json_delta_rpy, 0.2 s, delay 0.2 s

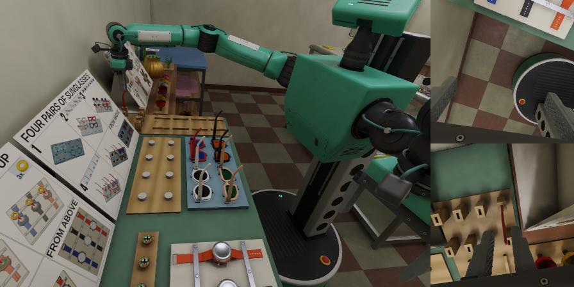R 765 -431 135, 0 -1 -100, -18 -98 1, 22. L 367 446 223, 0 0 -100, 0 -100 0, 110. Base. Camera 710 563 524, -31 -77 -57, -95 30 11

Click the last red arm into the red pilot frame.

{"right": {"position": {"x": -0.2, "y": -0.3, "z": -8.6}, "rotation": {"roll": 0.2, "pitch": 0.1, "yaw": -0.2}}}
